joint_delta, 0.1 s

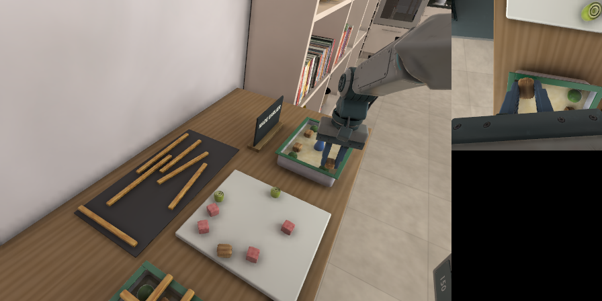R joints -17 43 -65 112 48 57 10, 459 -231 88, 0 0 -100, 99 17 0, 23. Torso joints 545. Base. Camera 458 387 537, 37 -70 -62, -87 -49 4

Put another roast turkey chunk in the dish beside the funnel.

R566530503450514526548498
